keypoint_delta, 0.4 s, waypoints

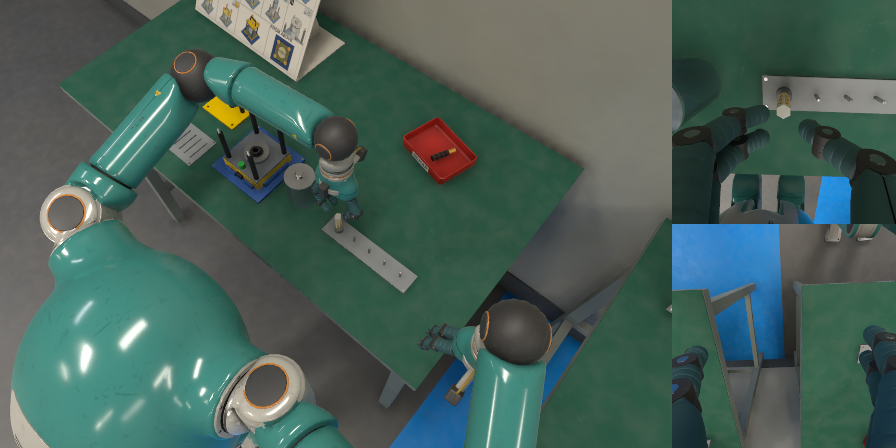R 184 764 138, 0 100 1, -76 -1 65, 126, tips 0 -75 146, 12 74 147, -12 74 147. L -17 864 476, -1 100 0, 74 0 -67, 24, tips 0 21 145, 12 -20 147, -12 -20 147. Base. Camera 968, -2 89 46, 100 2 0

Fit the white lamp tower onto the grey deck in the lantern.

Ri500500500 L501506500496500504504500497t500496500i500505500m500505500 B500500500
